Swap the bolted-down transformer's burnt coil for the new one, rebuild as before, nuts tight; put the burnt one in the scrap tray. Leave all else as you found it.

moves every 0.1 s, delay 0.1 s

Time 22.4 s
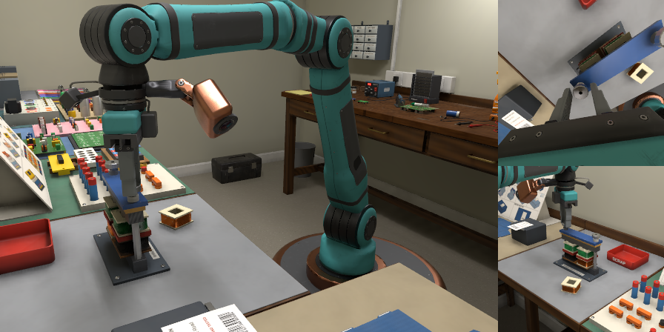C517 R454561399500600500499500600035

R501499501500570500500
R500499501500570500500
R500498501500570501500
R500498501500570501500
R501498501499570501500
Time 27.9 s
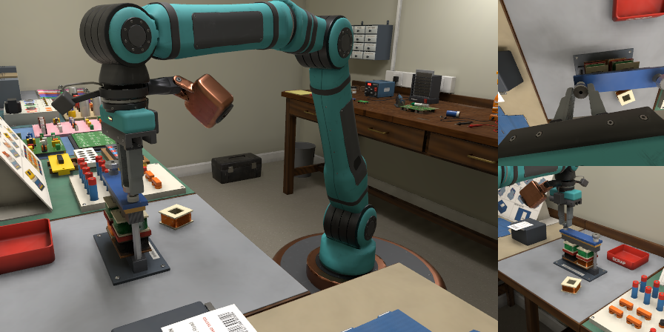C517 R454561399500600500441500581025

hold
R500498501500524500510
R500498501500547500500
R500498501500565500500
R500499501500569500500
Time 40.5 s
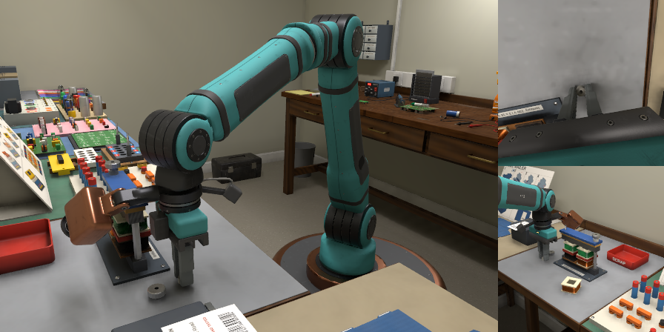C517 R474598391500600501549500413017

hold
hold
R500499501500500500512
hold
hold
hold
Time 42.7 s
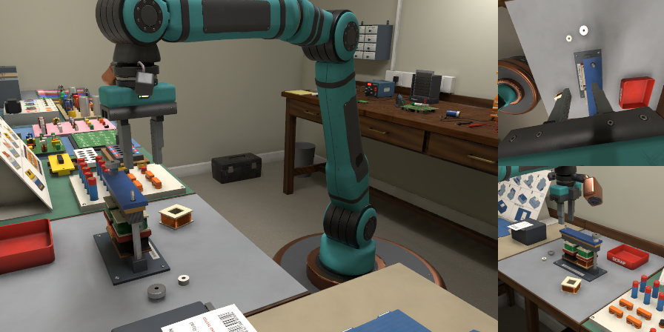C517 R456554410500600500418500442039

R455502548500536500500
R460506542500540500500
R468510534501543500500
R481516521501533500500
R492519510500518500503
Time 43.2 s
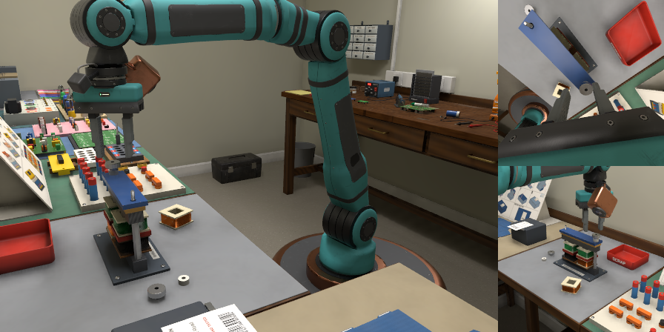C517 R438556429500600499400500497042

R499516502
R501508500500500500468
hold
hold
hold
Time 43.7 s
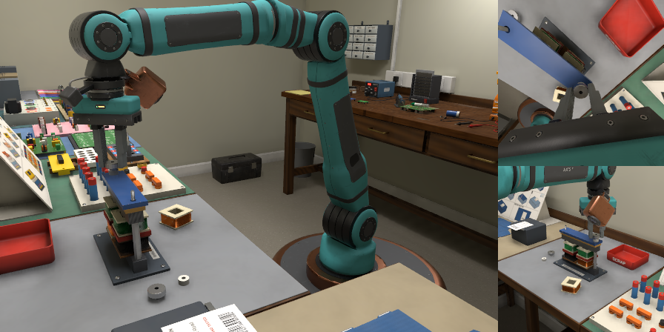C517 R436562431501600499401501512027

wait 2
R500499501500478501500
R500499501500455501500
R500499501500436501500
R500498500500432500500
R501498500500432501500
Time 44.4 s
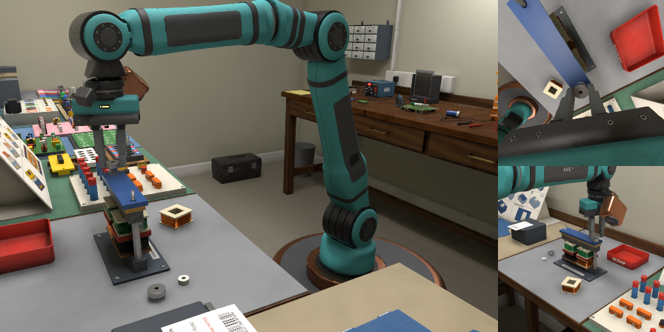C517 R435562432501600500404501472025

R501498500500432501500
R501498501500432501500
R501498501500431500500
R501498501500431500500
R501498501499431500500
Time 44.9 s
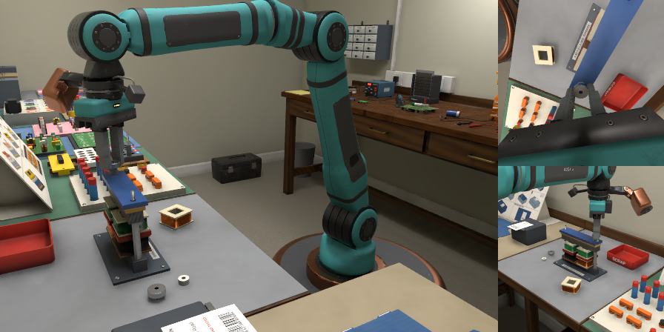C517 R435562431501600500473501404025

R502498501499432500500
R502498502499432500500
R501498502500432500500
R501498502500432500500
R501498502500432500500
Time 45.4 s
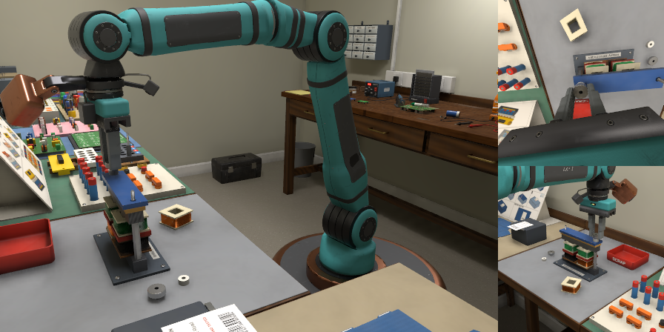C517 R435562431500600500568500426025

R501498502500432500500
R501498502500431500500
R501498503500431500500
R500498503500431500500
R500498503500432500500
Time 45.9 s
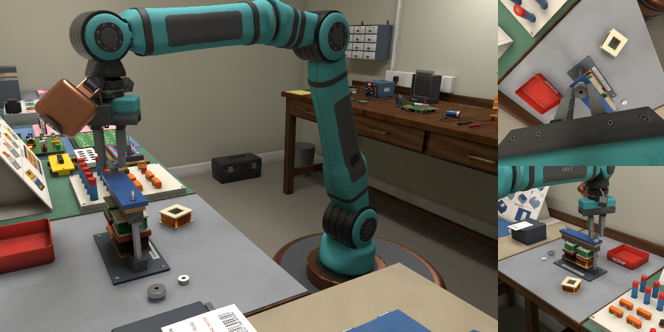C517 R436562431500600500598500519025

R500498503501432500500
R500498502501432500500
R500498502501432500500
R499498502501432500500
R499498502500432501500
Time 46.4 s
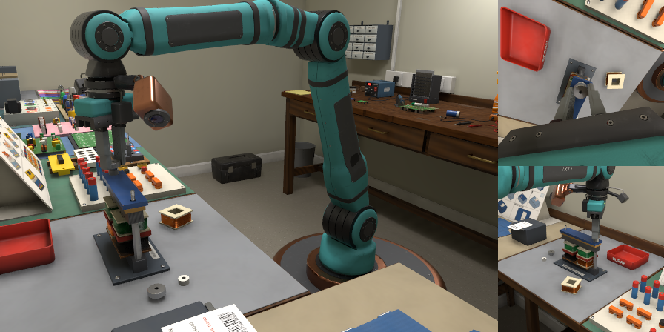C517 R436562431500600499545500589025

R499498502500435501500
R499499502500454501500
R499499501500476501500
hold
hold
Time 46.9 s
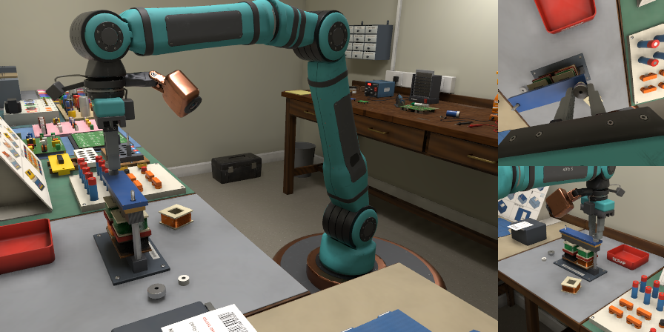C517 R436562431500600500458501591025

hold
R501499501500500500500
hold
hold
hold
R501499501500500500500
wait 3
R501499501500504500510
R500499501500521501500
R499499501500540501500
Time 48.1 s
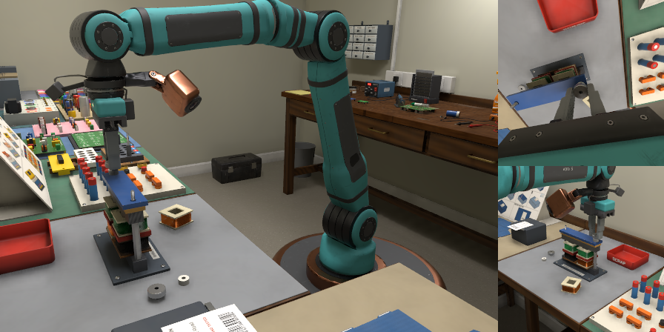C517 R436562431500600500457501590026

R500498500500556500500
R500498500500564500500
R501499500500568500500
R501499501500570500500
R501499501499570500500
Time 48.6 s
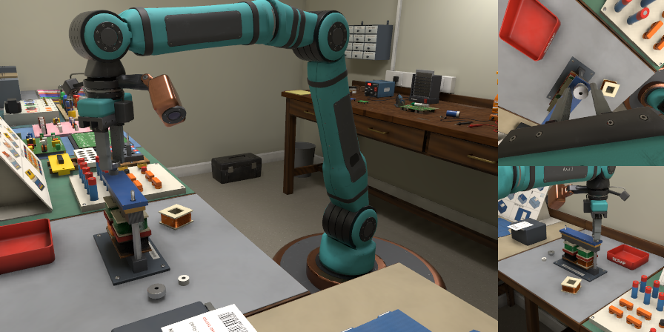C517 R435562431500600500531500595035

R501498501499570500500
R501498500500570501500
R501498500500570501500
R501499500500570501500
R501499501500569501500
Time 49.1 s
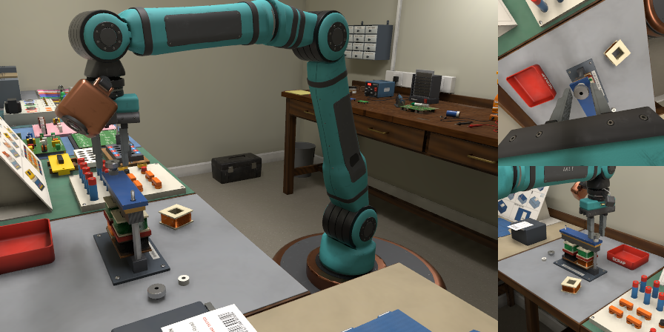C517 R435562432500600501595500531035

R501498501500569500500
R501498500500569500500
R501499500500570500500
R501499500500570501500
R502499501500570501500
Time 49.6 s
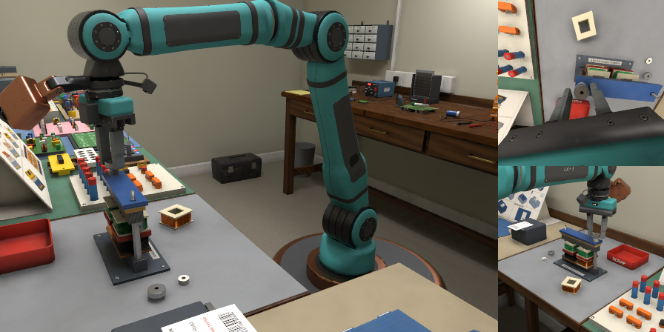C517 R435562431501600500568500427035

R501498501500570501500
R501498501500570500500
R501499500500569500500
R501499500501569500500
R501499500501569500500
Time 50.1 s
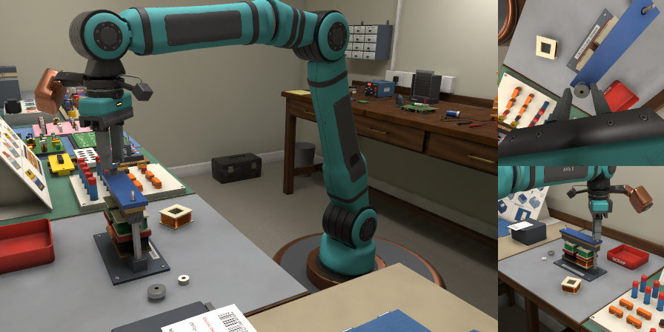C517 R435562432500600499482499402035

R501499500501570500500
R501499500500570500500
R501499500500570500500
R501498500500570500500
R501499500500569499500
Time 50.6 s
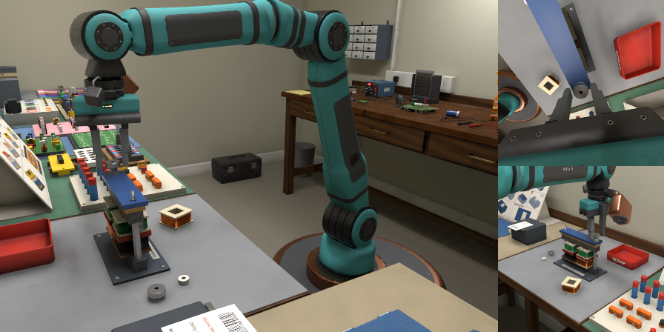C517 R435562431500600500403500475035

R501499501500568499487
R501499501500537499500
R500499501500492500500
R500498501500453500500
R500498501500434500496
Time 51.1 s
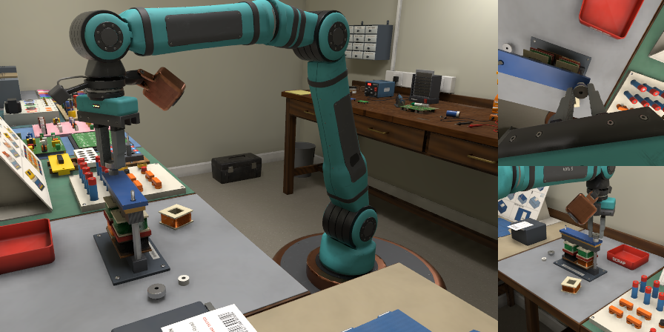C517 R436562431500600500411500545025

R501498501500430500500
R501498501500429500500
R501498501500430500500
R501498501500430500500
R501498501500431500500
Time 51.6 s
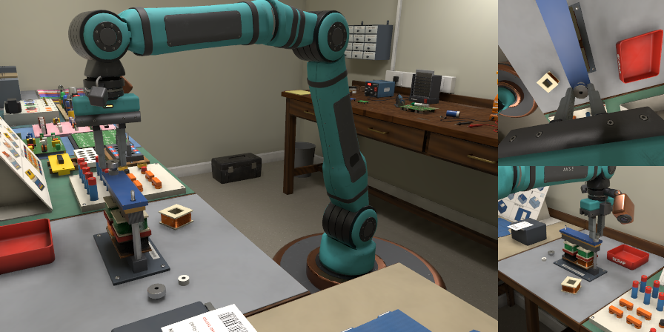C517 R435562431501600500414501448025

R501498501500431500500
R501498501500430500500
R501498501500430500500
R501498501499430500500
R501498502499430500500
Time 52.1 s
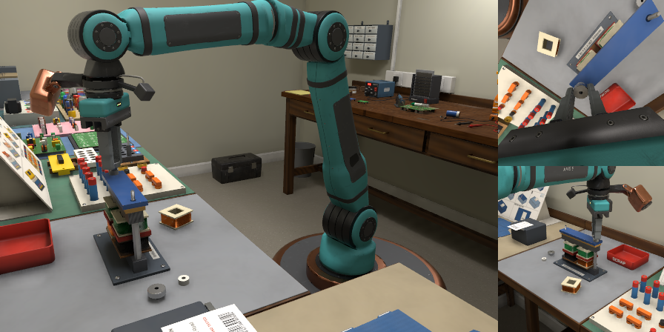C517 R435562431501600501500501400025

R501498502499430500500
R501498502500430500500
R501498502500431500500
R501498502500431500500
R501498502500431500500
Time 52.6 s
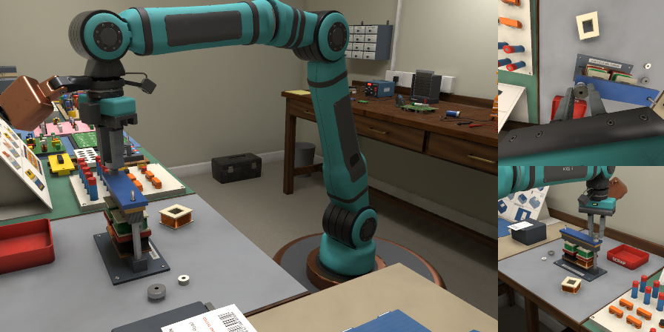C517 R435562431500600500586500449025

R501498502500430500500
R501498502500430500500
R500498502500430500500
R500498502500430500500
R500498502500430500500
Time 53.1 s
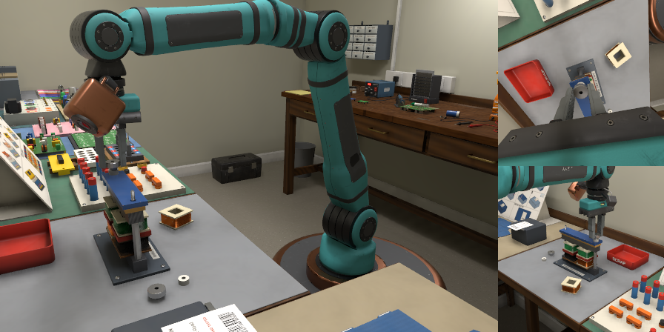C517 R436562431500600500588500548025

R500498502501430500500
R500498502501431500500
R500498502501431500500
R500498502500431500500
R500499502500447501500
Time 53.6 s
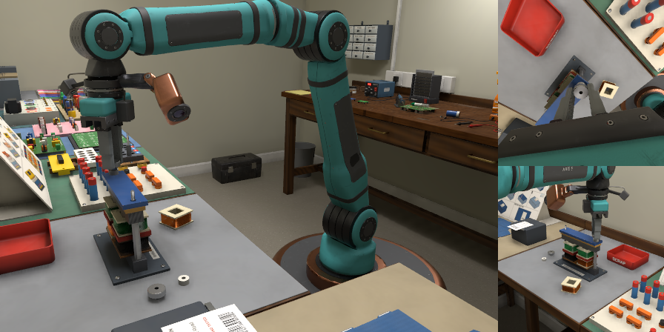C517 R436562431500600499503501600025

R500499501500469501500
hold
hold
hold
R500499501501523500510
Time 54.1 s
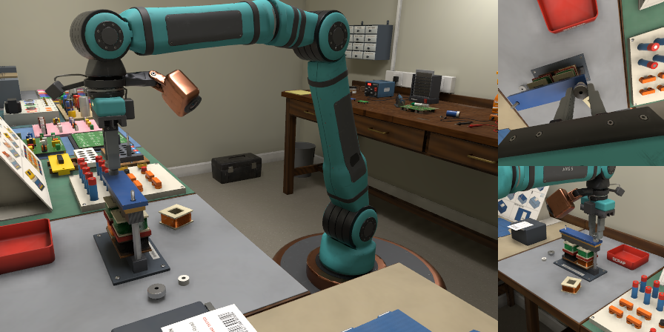C517 R436562431500600499457501590025

R500499501501546500500
R500499501501565500500
R501498501500570500500
R501498501500570501500
R501498501500570501500
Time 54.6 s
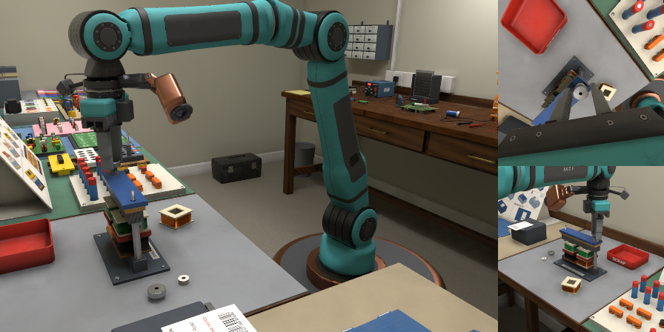C517 R435562431500600500517500598035

R501499500500570501500
R501499500499570500500
R501499501499570500500
R501498501499569501500
R501498501500569501500
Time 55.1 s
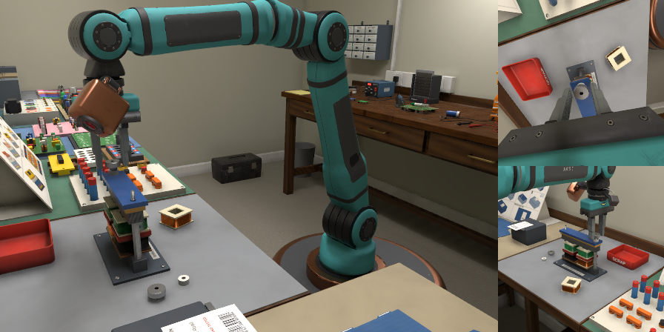C517 R435562431500600500594499535035

R502498500500569501500
R501499500500570500500
R501499500500570500500
R501499501500570500500
R501498501500570501500
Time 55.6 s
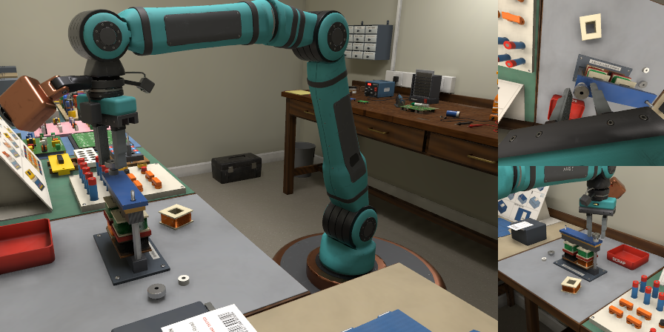C517 R435562431501600500584500446035

R501498501500570501500
R501498500501569501500
R501499500501569500500
R501499500500569500500
R501499500500570500500
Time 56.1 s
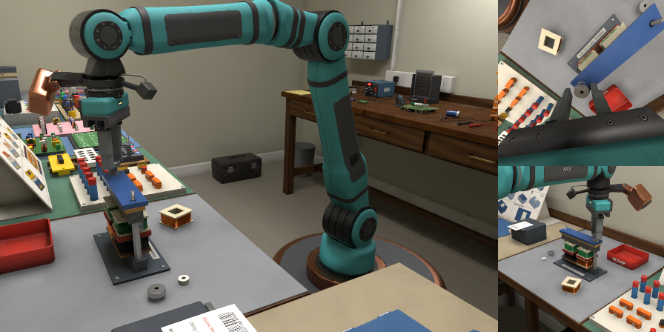C517 R435562432500600500496500400035

R501499500500570500500
R501499500500570500500
R501499500500570500500
R501498501500570499500
R501499501500569499500
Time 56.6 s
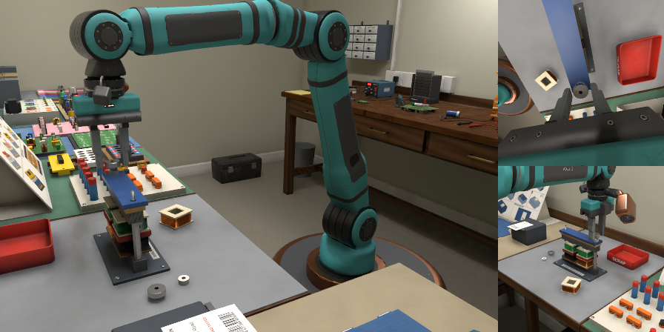C517 R435562431500600499408499462035

R501499500500569499500
R501499500500562500487
R501498500500524500500
R500499501500480500500
R500499501500445500500
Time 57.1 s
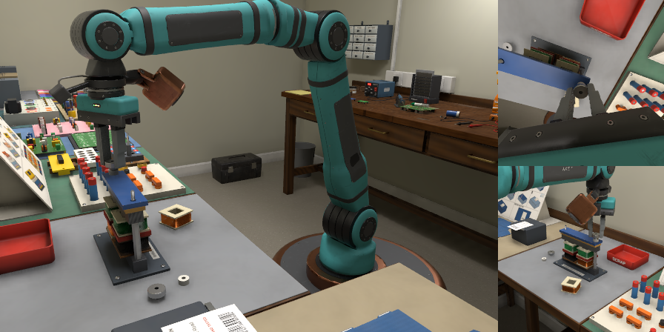C517 R436562431500600500413500549025

R500499501500432500496
R501499501500429500500
R501499501500430500500
R501499501500430500500
R501498501500430501500
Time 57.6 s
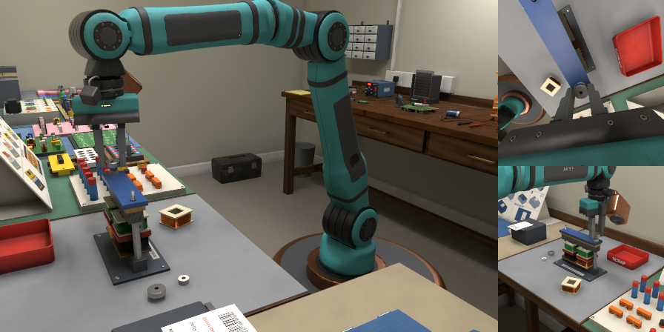C517 R435562431501600500408500462025

R501499501500430501500
R501499501500430501500
R501499501500430501500
R501499501500430500500
R501499501500431500500
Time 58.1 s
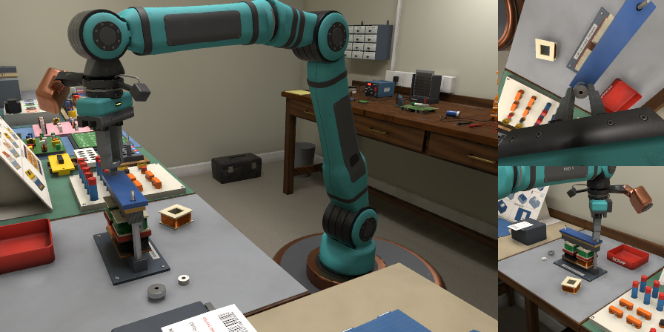C517 R435562431501600500476500403025

R501498502500431500500
R501499502500431500500
R501499502500430500500
R501499502500430500500
R501499502500430500500
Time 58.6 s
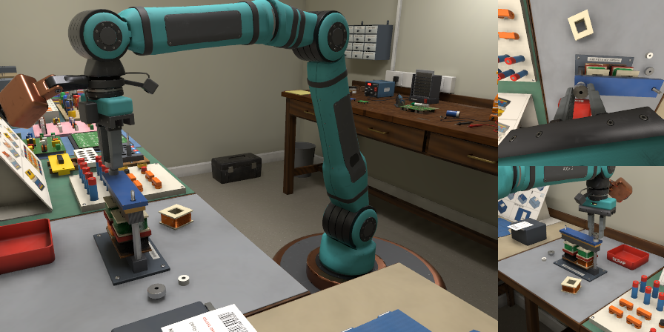C517 R435562431500600501578500437025

R501498502500430500500
R501498502500430500500
R501499502500430500500
R500499502500431500500
R500499502500431500500
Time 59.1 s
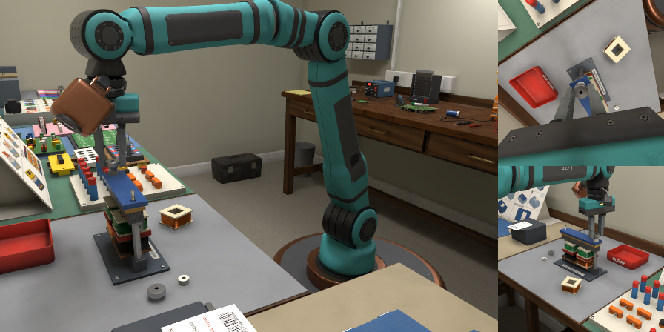C517 R436562431499600500594501535025

R500498502501431500500
R500498502501430500500
R500498502501430500500
R500498502501430500500
R500499502501434500500
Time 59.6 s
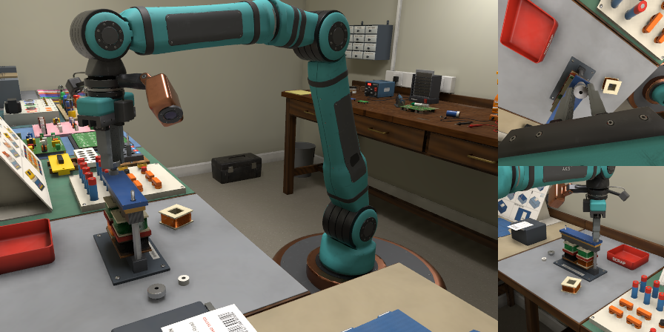C517 R436561431500600499518501598025

R500499502501453501500
hold
hold
R500499501500499500500
hold
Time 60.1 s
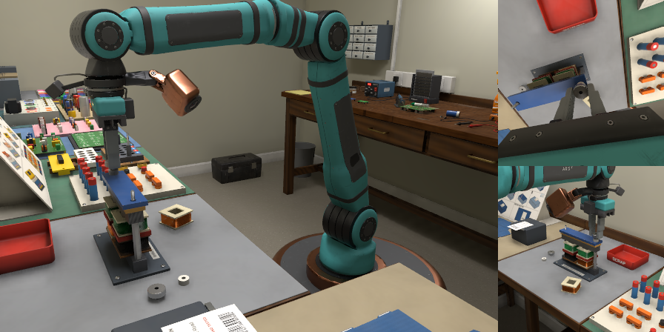C517 R436561431500600500457500590025

hold
R501499501500500500500
hold
hold
hold
R501499501500500500500
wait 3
R501499501500504500510
R500499501500521500500
R500498501500540500500
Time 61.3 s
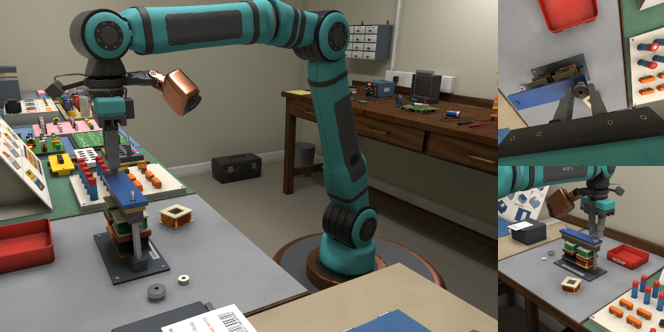C517 R436562431500600499457501590035

R500498501501557500500
R501498501500565500500
R501499500500568500500
R501499500500569501500
R501499500500569500500
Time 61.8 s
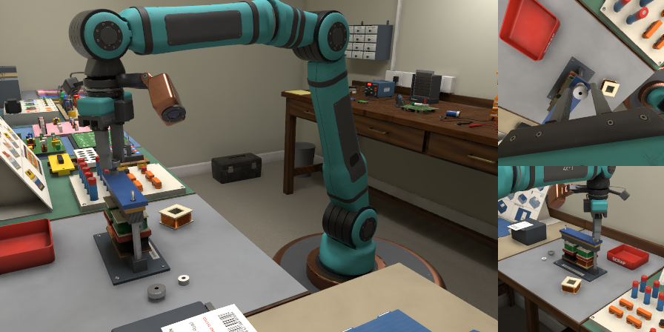C517 R435561432500600500532500595035

R501499500500570500500
R501498501499570500500
R501498501500570501500
R501498501500570501500
R501499500500570501500
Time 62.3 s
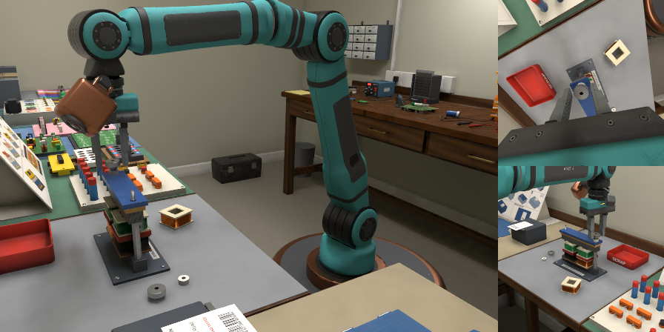C517 R435561432501600500598499521035

R501499500500569501500
R501499500500569501500
R501498501500569501500
R501498501500570500500
R501498501500570500500
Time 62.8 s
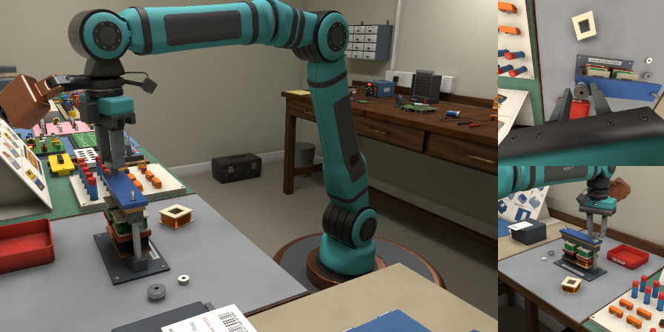C517 R435562431500600500575500434035

R501499500500570500500
R501499500500570500500
R501499500501570500500
R501499500501569500500
R501499500501569500500
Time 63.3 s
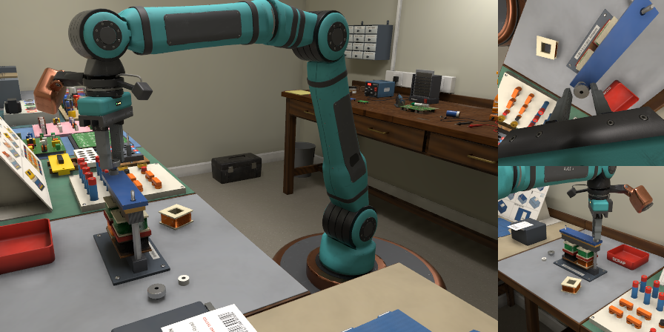C517 R435561432501600499471500404035

R501499500500569500500
R501498501500570500500
R501499501500570500500
R501499500501570500500
R501499500500570500500
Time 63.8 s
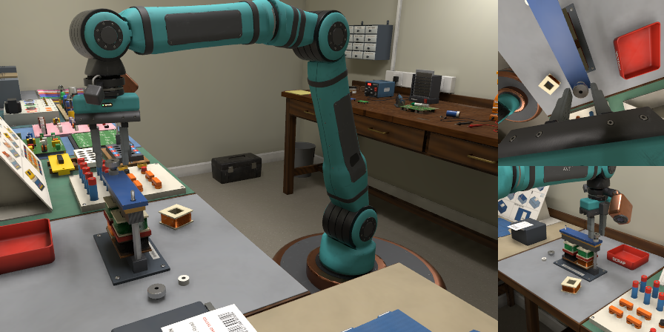C517 R435561432500600499403500475035

R501499500500568499487
R501498501500536499500
R501498501500492499500
R500498501500453500500
R500498501500434500500
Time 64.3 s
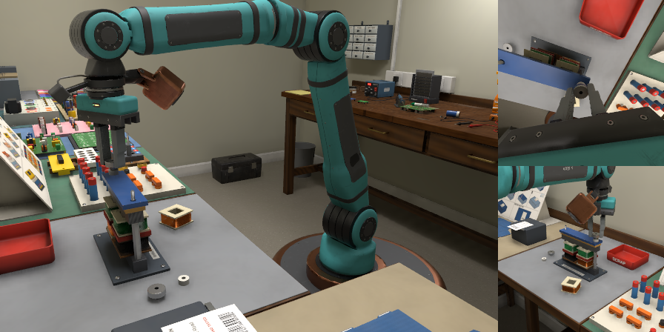C517 R436561431500600500412500548025

R501498501500429500496
R501498501500429500500
R501498501500430501500
R501498501500430501500
R501498501500430500500
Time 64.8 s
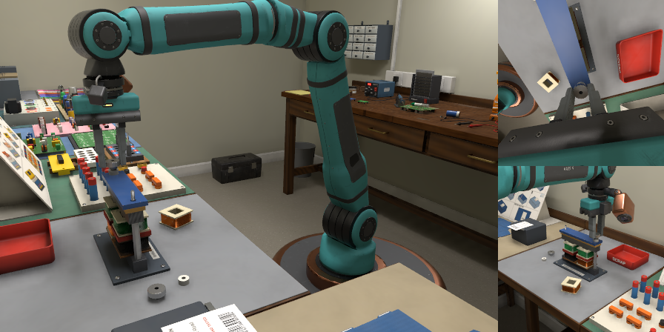C517 R435561431501600500414501449025

R501498501500430500500
R501498501500430500500
R501498501499430500500
R501498501499430500500
R501498502499430500500
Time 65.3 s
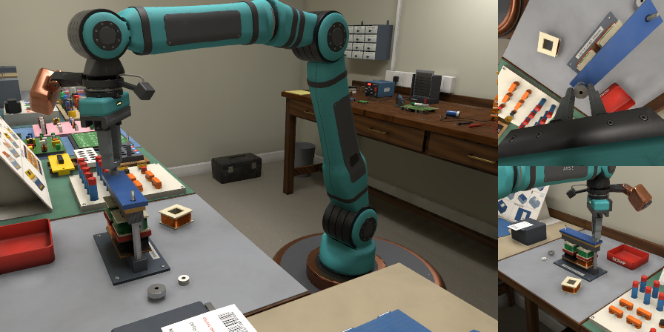C517 R435561431500600501500501400025

R501498502500430500500
R501498502500430500500
R501498502500431500500
R501498502500431500500
R501498502500430500500
